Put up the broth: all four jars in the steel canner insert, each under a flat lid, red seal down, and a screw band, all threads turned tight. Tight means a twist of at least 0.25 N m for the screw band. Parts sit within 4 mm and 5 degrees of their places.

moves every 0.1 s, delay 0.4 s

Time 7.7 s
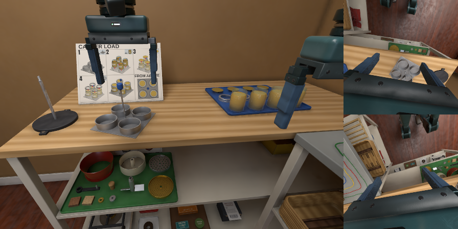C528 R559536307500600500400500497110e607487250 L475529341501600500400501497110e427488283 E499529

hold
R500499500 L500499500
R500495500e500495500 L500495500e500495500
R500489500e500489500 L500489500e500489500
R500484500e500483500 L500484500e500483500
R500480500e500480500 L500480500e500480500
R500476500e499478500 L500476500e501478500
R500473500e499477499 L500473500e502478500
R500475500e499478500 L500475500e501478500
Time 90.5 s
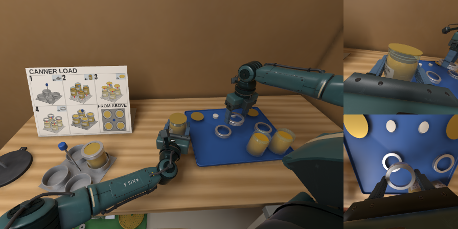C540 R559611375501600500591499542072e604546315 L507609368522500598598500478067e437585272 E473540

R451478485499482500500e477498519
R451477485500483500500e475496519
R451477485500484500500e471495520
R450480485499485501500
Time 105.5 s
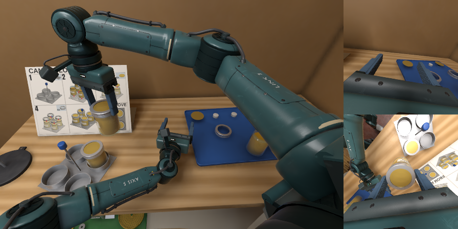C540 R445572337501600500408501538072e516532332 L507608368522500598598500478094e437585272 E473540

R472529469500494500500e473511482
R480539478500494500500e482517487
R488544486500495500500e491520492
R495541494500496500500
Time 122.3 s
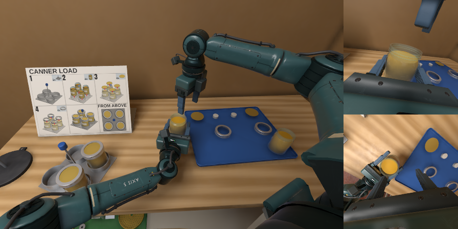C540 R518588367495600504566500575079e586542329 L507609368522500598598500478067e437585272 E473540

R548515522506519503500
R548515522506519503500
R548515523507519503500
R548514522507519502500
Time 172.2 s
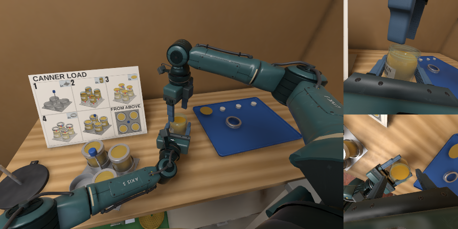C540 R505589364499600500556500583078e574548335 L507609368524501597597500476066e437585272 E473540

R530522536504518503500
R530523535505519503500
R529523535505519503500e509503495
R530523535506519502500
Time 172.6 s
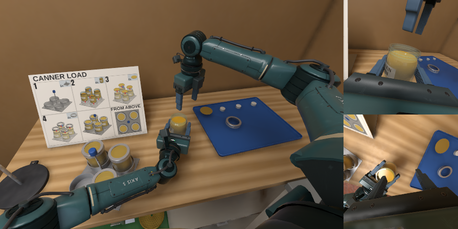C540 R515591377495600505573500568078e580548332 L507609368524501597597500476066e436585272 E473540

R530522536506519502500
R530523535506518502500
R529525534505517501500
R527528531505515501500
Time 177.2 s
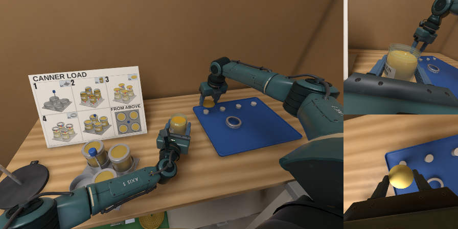C540 R540612405493597524595499531064e588553327 L507609368524501597597500476066e436585272 E473540

R474477460499481500500
R470477463498482500500
R466478467499483501500
R462479469499483501500
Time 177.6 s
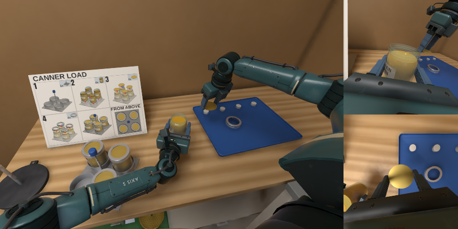C540 R536602386487597522584499554064e598549321 L507609368524501597597500476066e436585272 E473540

R460483471499485500500e484498513
R461488473499488500500e482497514
R471500479500492500500
R482510486500495501500
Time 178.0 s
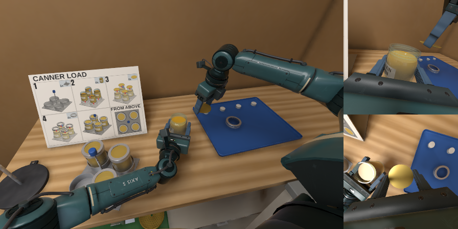C540 R523593370482597517567500574064e597548322 L507609368524501597597500476066e436585272 E473540

R492509493
hold
R500500500
hold
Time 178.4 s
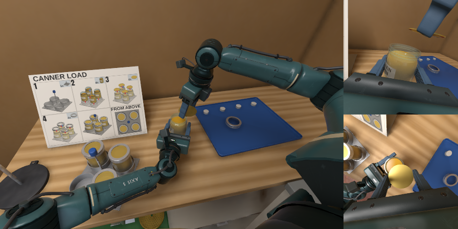C540 R510590360480597514555499584064e591548326 L507609368524501597597500476066e437585272 E473540

hold
hold
hold
hold
hold
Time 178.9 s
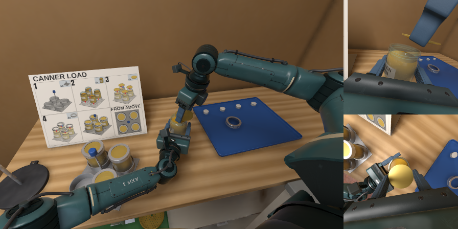C540 R508592359479597513554500584064e591549326 L507609368524501597597500476066e437585272 E473540

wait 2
R493503504
R488506508
R488508508500500499500
R492508505
R496508501
R498506500
R499503500
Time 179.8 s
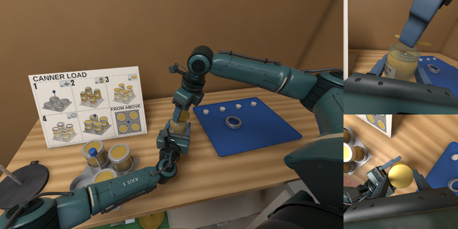C540 R505594361479597513554500584064e587550328 L507609368524501597597500476066e437585272 E473540

hold
R500502500
hold
R500502500501500500513
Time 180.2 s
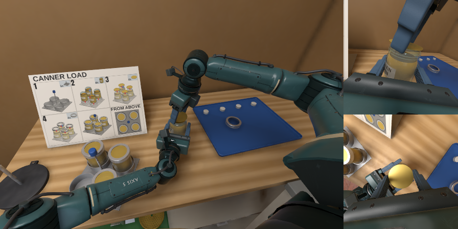C540 R504596362479597513554500584064e586551329 L507610368524501597597500476066e437585272 E473540

hold
hold
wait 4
L499501500500500500500
hold
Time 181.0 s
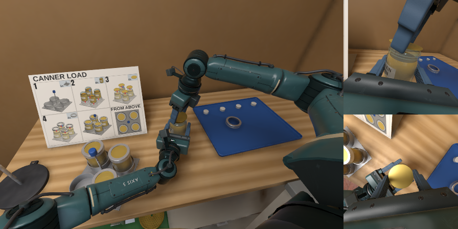C540 R504596362479597513554500584066e586551329 L507609368524501597597499476066e437585272 E473540

hold
hold
R502481500500501500510
R506466502499503500500
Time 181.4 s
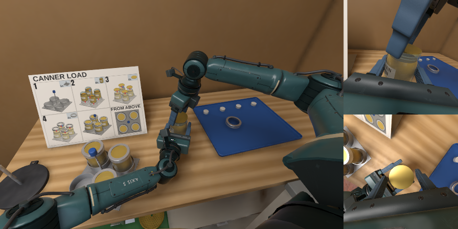C540 R503597362479597513554500584077e586551329 L508609368524501597597500476066e437585272 E473540

R520471509499508499500
R535488516498513497500
R545505520497517496500
R548515522497519496500
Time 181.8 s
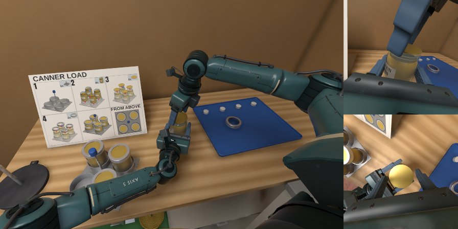C540 R504591362479597514555500584086e586549329 L508609368524501597597500476066e437585272 E473540

R549521521497520496500
R548522521496521497500
R548523520496522497500
R548522520496522497500
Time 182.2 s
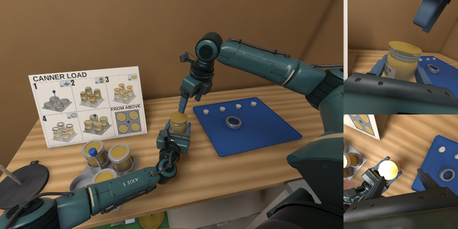C540 R519588369486598514570500571087e593547325 L507609368524501597597500476066e437585272 E473540

R548522520496522497500e506499495
R547522520496522498500
R547522520496521498500
R546524519496519499500
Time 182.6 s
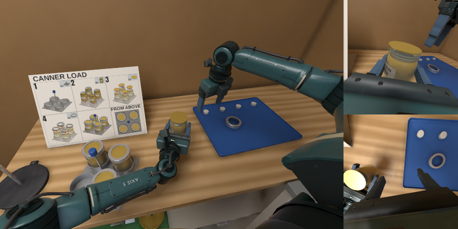C540 R539598378494599511589500546087e598549321 L507609368524501597597500476066e437585272 E473540

R543526519496517499500
R539529517497515499500
R528529512498510499500
R517525507500506499500
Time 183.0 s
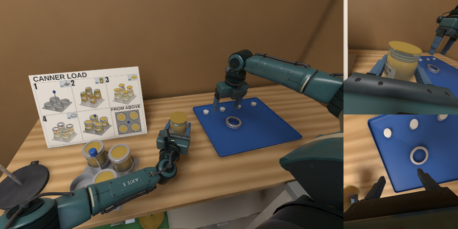C540 R559608388499600504599500516087e598550320 L507609368524501597597500476066e437585272 E473540

R506515503
hold
R499500500500500500500
hold
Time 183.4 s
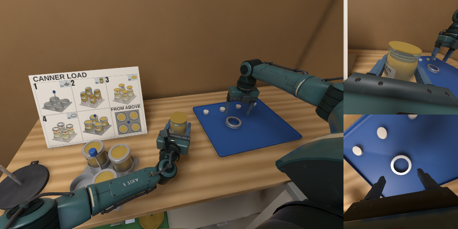C540 R573620394500600500600500497087e594554323 L507610368524501597597500476066e437585272 E473540

hold
hold
hold
hold
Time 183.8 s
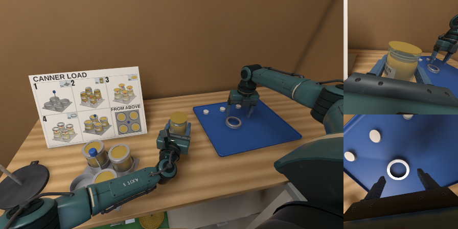C540 R574623395500600500600500495087e594555323 L507609368524501597597500476066e437585272 E473540

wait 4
R497510501
R495520503500499501500
R495523503
R497519501
R499515500
R500511500
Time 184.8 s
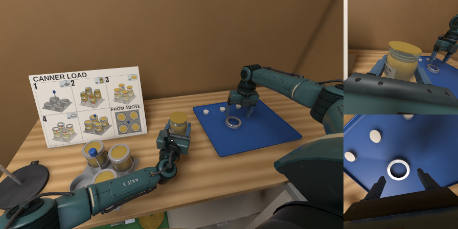C540 R573625395500600500600500495087e592556324 L507609368524501597597500476066e437585272 E473540

R500506500
hold
hold
R500499499500500500460
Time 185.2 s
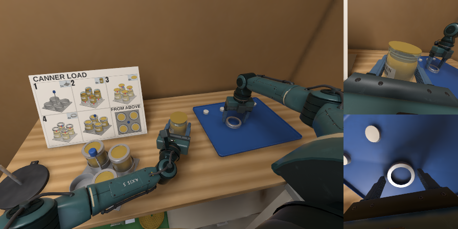C540 R572633396499600500600501496087e590559325 L507609368524501597597500476066e437585272 E473540

R501500500500500500460
R501500500500500500460
hold
hold
R500500500500500500460
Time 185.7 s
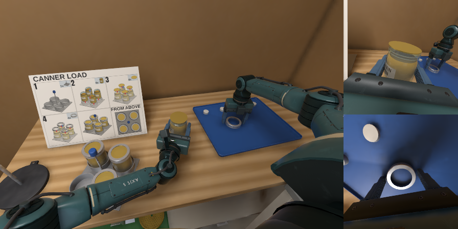C540 R572634396499600500600501496087e590560325 L507609368524501597597500476066e437585272 E473540

R500500500500500500460
R500500500500500500490
R500500500500500500490
R500500500500500500490
